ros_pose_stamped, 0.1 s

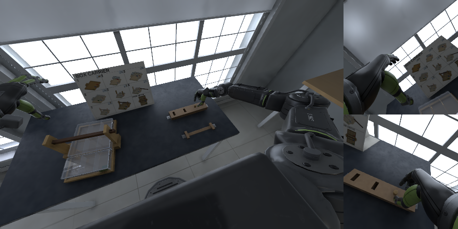R 536 -368 76, -1 31 -95, 100 1 -1, 22, tips 15 21 124, 15 72 125, 6 43 74, -10 40 66, -21 39 60. L 521 309 357, 56 -12 -82, -80 17 -57, 96, tips 15 20 118, 21 -114 120, 4 -114 121, -13 -115 117, -28 -112 97. Base. Camera 91 -25 660, 56 -20 -80, -34 -94 0
right_pose: {position: {x: 0.5356, y: -0.3679, z: 0.0757}, orientation: {x: -0.695, y: -0.701, z: -0.109, w: 0.114}}
right_gripper: {position: 0.0215}
right_thumb: {thumb_x: 0.0153, thumb_y: 0.0212, thumb_z: 0.1242}
right_index: {index_x: 0.0153, index_y: 0.0720, index_z: 0.1253}
right_middle: {middle_x: 0.0061, middle_y: 0.0434, middle_z: 0.0744}
right_ring: {ring_x: -0.0100, ring_y: 0.0404, ring_z: 0.0661}
right_little: {little_x: -0.0214, little_y: 0.0389, little_z: 0.0598}
left_pose: {position: {x: 0.5209, y: 0.3091, z: 0.3572}, orientation: {x: -0.600, y: 0.742, z: -0.234, w: 0.187}}
left_gripper: {position: 0.0960}
left_thumb: {thumb_x: 0.0154, thumb_y: 0.0198, thumb_z: 0.1185}
left_index: {index_x: 0.0213, index_y: -0.1135, index_z: 0.1196}
left_middle: {middle_x: 0.0040, middle_y: -0.1143, middle_z: 0.1207}
left_ring: {ring_x: -0.0129, ring_y: -0.1146, ring_z: 0.1167}
left_little: {little_x: -0.0282, little_y: -0.1119, little_z: 0.0969}
base: {forward: 0.0000, left: 0.0000, turn_left: 0.000}

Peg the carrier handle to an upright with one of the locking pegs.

right_pose: {position: {x: 0.5364, y: -0.3652, z: 0.0588}, orientation: {x: -0.693, y: -0.703, z: -0.109, w: 0.114}}
right_gripper: {position: 0.0162}
right_thumb: {thumb_x: 0.0153, thumb_y: 0.0237, thumb_z: 0.1242}
right_index: {index_x: 0.0153, index_y: 0.0676, index_z: 0.1253}
right_middle: {middle_x: 0.0061, middle_y: 0.0434, middle_z: 0.0740}
right_ring: {ring_x: -0.0099, ring_y: 0.0400, ring_z: 0.0660}
right_little: {little_x: -0.0212, little_y: 0.0388, little_z: 0.0599}
left_pose: {position: {x: 0.5211, y: 0.3090, z: 0.3571}, orientation: {x: -0.600, y: 0.742, z: -0.235, w: 0.187}}
left_thumb: {thumb_x: 0.0149, thumb_y: 0.0202, thumb_z: 0.1190}
left_index: {index_x: 0.0214, index_y: -0.1138, index_z: 0.1192}
left_middle: {middle_x: 0.0041, middle_y: -0.1142, middle_z: 0.1208}
left_little: {little_x: -0.0282, little_y: -0.1127, little_z: 0.0964}
base: {forward: 0.0000, left: 0.0002, turn_left: 0.000}
